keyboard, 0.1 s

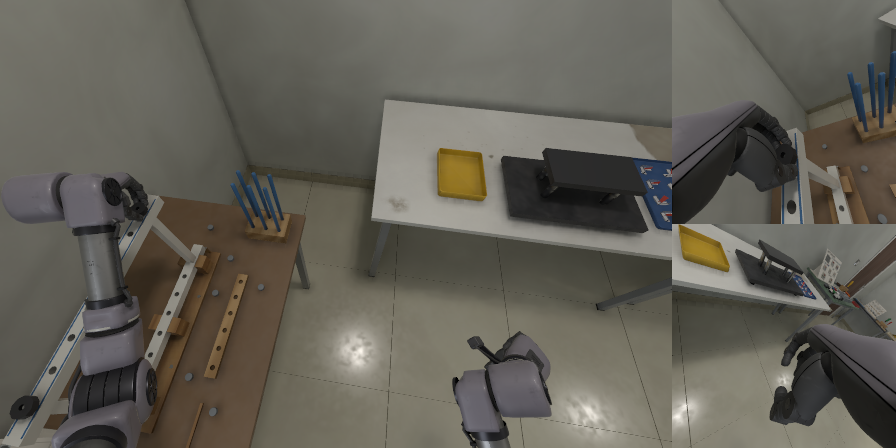R 366 718 76, 0 100 0, 85 0 52, 17, tips 15 24 109, 23 69 110, 5 44 74, -11 40 66, -27 37 60. L -444 562 365, 0 100 1, 19 1 -98, 24, tips 14 -27 124, 22 -65 125, 5 -66 125, -12 -42 56, -28 -40 51. Base. Head -6 60. Camera 923, 0 87 50, 100 0 0

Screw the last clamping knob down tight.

L> e11 x15
